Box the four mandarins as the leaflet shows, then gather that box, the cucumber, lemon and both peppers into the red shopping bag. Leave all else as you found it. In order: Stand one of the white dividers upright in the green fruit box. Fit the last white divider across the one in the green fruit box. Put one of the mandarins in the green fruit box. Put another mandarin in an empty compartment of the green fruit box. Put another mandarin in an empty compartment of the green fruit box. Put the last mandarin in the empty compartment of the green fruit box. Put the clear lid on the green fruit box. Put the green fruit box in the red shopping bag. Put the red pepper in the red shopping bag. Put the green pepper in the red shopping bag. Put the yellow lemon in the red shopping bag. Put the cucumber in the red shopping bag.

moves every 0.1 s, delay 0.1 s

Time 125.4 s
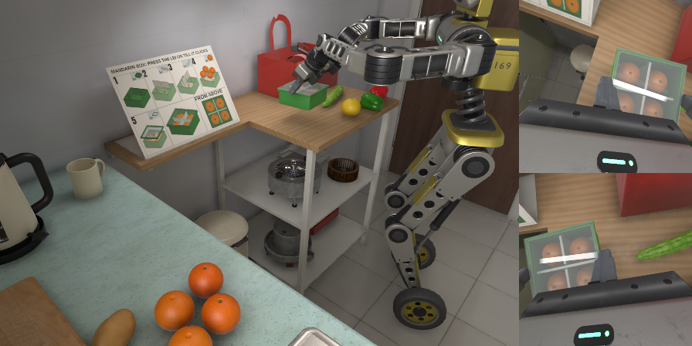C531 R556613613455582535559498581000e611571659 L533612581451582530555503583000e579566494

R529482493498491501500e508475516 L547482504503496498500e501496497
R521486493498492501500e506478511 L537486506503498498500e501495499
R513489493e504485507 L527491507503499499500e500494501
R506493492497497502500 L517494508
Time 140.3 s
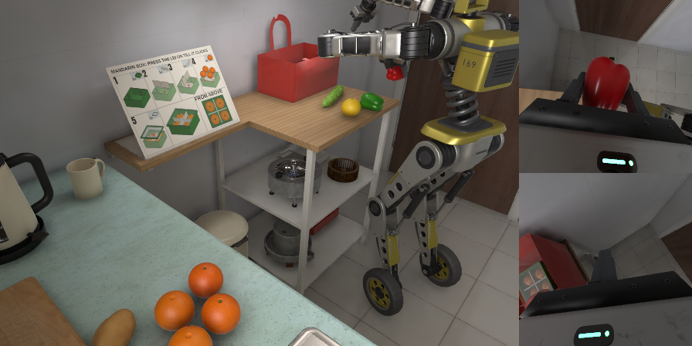C531 R614591741474582551589500545009e691558679 L646619667543578545574499432064e561578605

R501506478500498500540 L444473509498473500500
R502510466501496500540 L442473508498472500500e484481477
R502514455501495501540 L441473508499472500500e484480476
R502516448500495501514 L440475508499472500500
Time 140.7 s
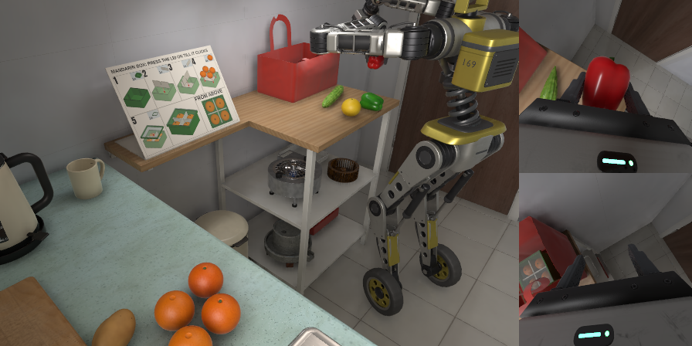C531 R614595726471581551587500550089e700561683 L621608671522579557595497468064e553570594

R502516445500495500500 L438477507498471500500
R502515443500494500500 L437478507498471500500
R502517443500494500500 L437481506499471500500
R502517444500494500500e502505501 L437484506498470500500
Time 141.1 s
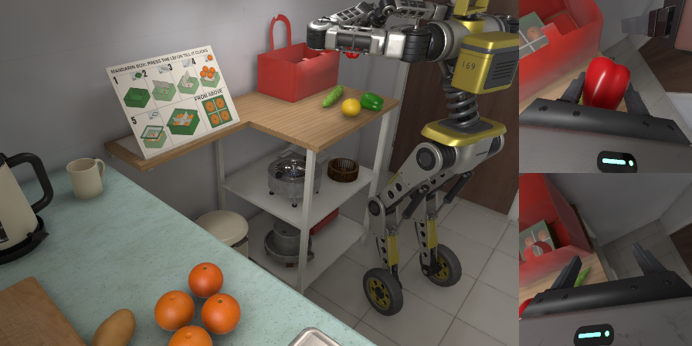C531 R615602702466580549582500557092e705565684 L594598674496581559599496512064e550566587

R501517443500494500500e496505500 L437485506498470500500
R501517442500494501500e490506498 L436487505499470500500
R502518443500495500500e486507497 L436491504498469500500
R502516444501495500500 L436492504498469500500
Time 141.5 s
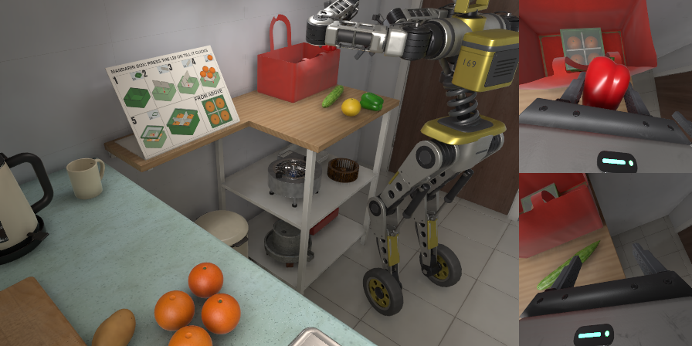C531 R616610677461580546577500563092e701567683 L565593676471582549583496555064e550562586

R502516443501494501500 L436494504498470501500
R501517443500494501500 L436497504498470501500
R501517443500494500500 L438499504499470500500
R502516443500494500500 L443501503499471500500
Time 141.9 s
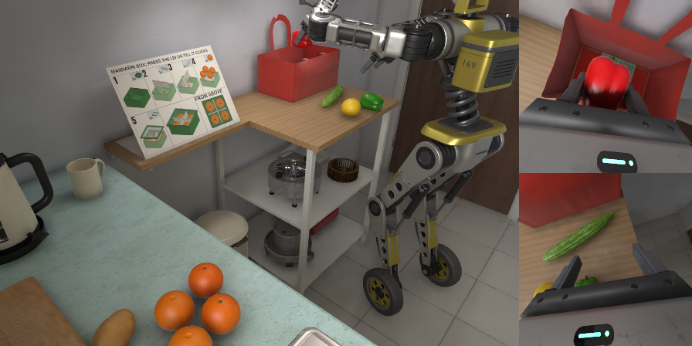C531 R616617652457579544571500570092e690572679 L537591678453584529550498587064e552560592

R502516444501494500500 L449502502498475501500
R502515449501495501500e465501480 L462501502499482501500
R502513456500496501500e469493481 L476500502500488501500
R502509467500496500500e476496482 L489499501500494501500
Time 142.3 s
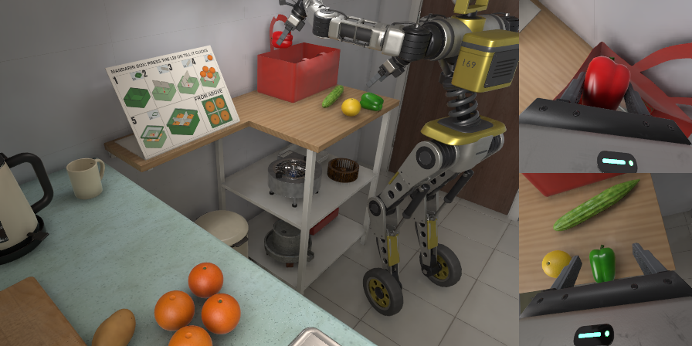C531 R617623629452577541566500575092e675574671 L520592678447584512521500598064e558559602

R501507478 L497500501
R500503489
R500501496500499500500
hold
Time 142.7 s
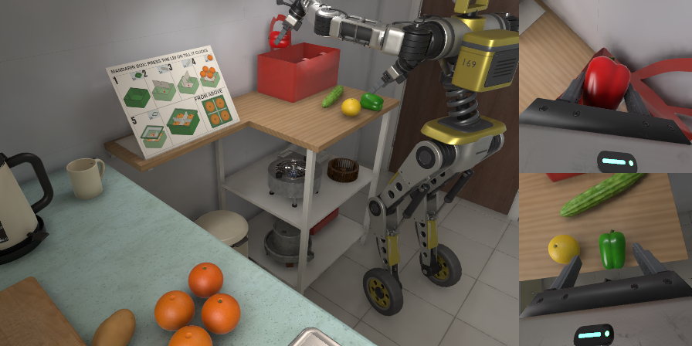C531 R617625623452578541564500577092e670574667 L519592679447584511520500598064e558559602

hold
R500508504500500500497 L501511500
R499516508 L500522500
R497523511 L499532500
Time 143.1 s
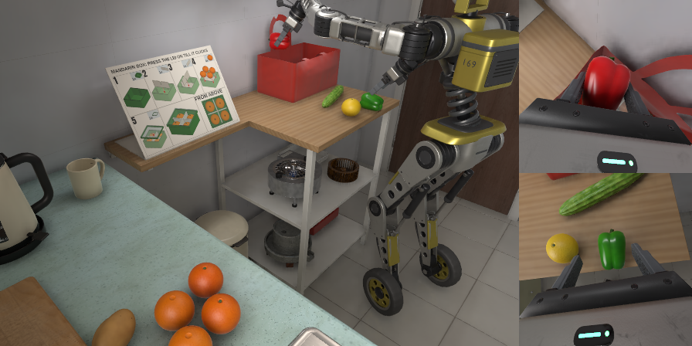C531 R617628624451577540564500577089e672576668 L519597679447584511520500598064e558561602

R496526511 L500537501
R495525509 L499540500
R494522508 L497538499
R495518506 L491532497
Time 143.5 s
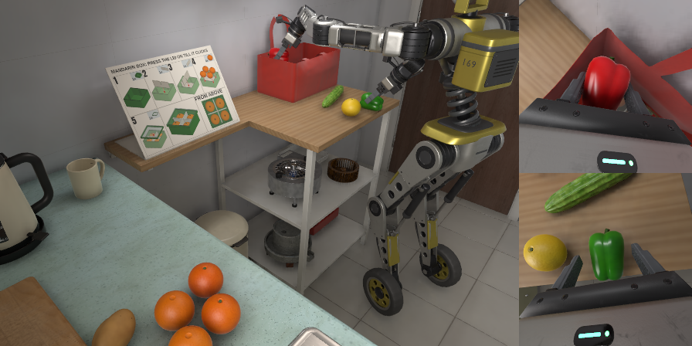C531 R615639629451577540564500577089e674580669 L518613679447584511520500598064e557569601

R496513504500500500460 L485525496
R497507502 L483521496
L484519497
L490519498
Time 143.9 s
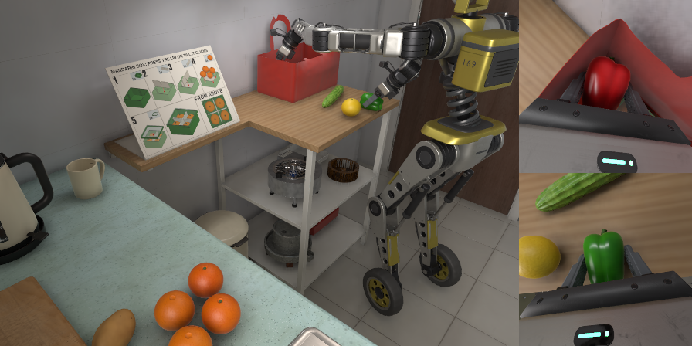C531 R613643630451577541564500577063e674582669 L511624677447584511520500598064e557573601

L496519499
L499520500
L500520501
L501520500
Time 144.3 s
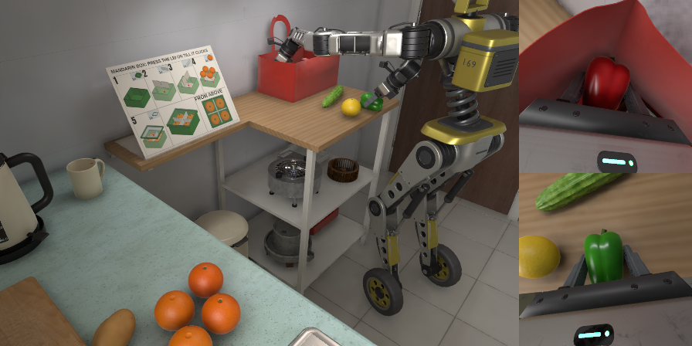C531 R613643630451577541564499577061e674582669 L510633677447584511520500598064e559577602

L500519500
L500518500
L500515500
L500509500
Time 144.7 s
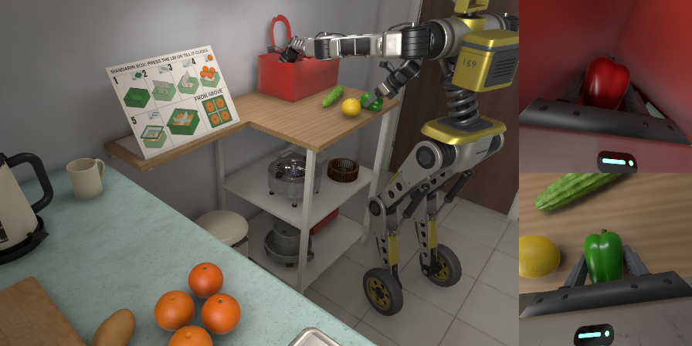C531 R613643630451577541564499577061e674582669 L510641677447584511520500598064e560581603

L500503500500500500511
L500500500
hold
hold
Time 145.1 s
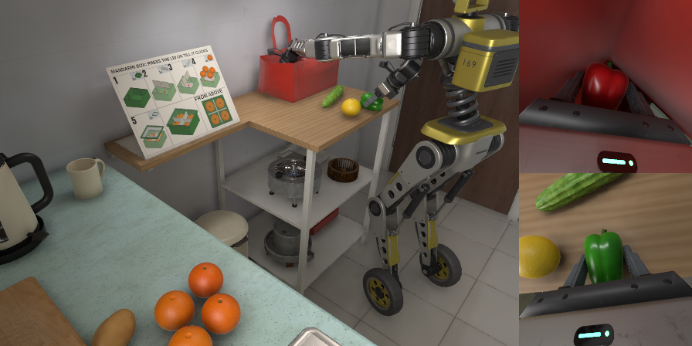C531 R613643630451577541564499577061e674582669 L510641677447584511520500598075e560581603

hold
hold
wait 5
R501490500 L500488500
R502477502499501500500 L500474500
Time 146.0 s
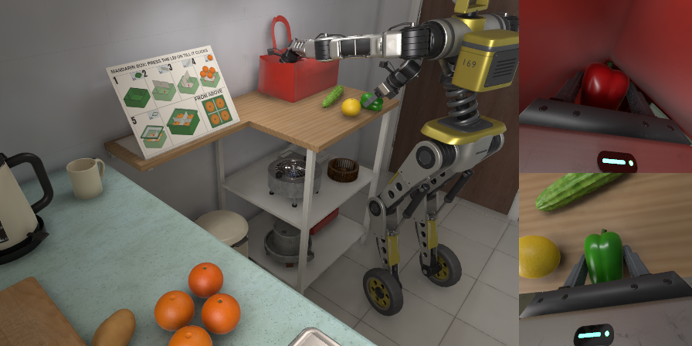C531 R614642630452578541564499577061e674581669 L510641677447584511520500598075e560580603

R508465510497502502500 L501458500
R515460520495504504500e528476523 L504449501
R524468533493506507500 L516446504
R530479543492507508500 L526447505
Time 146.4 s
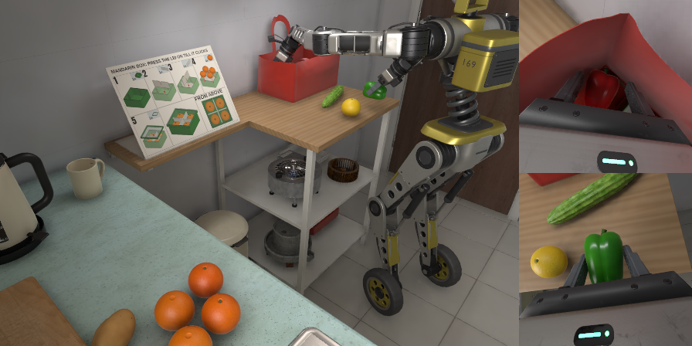C531 R618627636450578538567507574061e687573678 L512622677447584511520500598075e557571601

R534487548494505508500 L521444504
R535491548496501506500e584490516 L511442499
R535494547499496503500e586486506 L509451487
R535495548502492502500e586487493 L512465476e489482479
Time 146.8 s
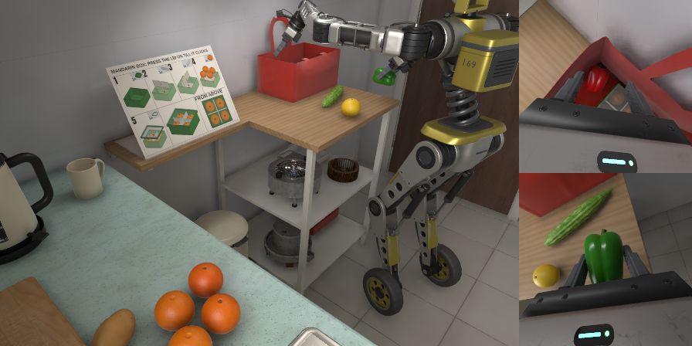C531 R633622657443575534568520570061e723569685 L520597678447584511520500598075e556561599

R535498548505490501500e581490485 L512482475
R536499549506488500500 L510495480
R535500549508486498500 L506502489
R535500548509484498500e548487472 L502502496
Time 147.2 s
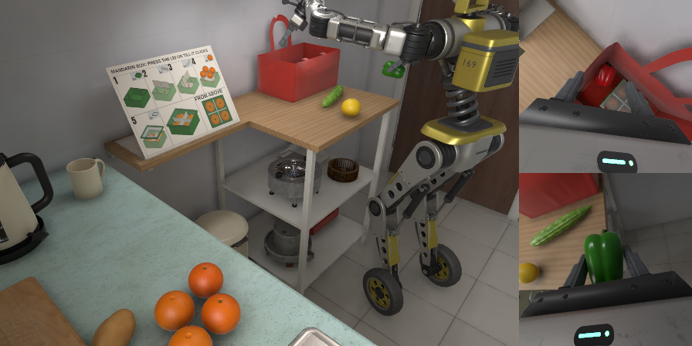C531 R649621678438573529555515582061e755565676 L524590668446584511520500598075e552558591

R532500544509484498500e536488476
R528500539508486499500
R521501529507489499500
R514500520505492499500
